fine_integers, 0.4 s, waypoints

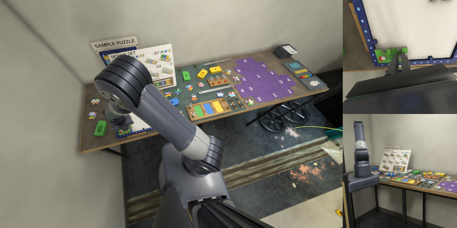R 322 382 34, 0 -1 -100, 35 -94 1, 11. Base. Camera 24 146 732, 46 -7 -88, -15 -99 0
32166,38206,3391,30833,5532,4,1051,0,0,0

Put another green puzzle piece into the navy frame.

32179,38202,3286,30837,5532,11,2551,-1,0,0
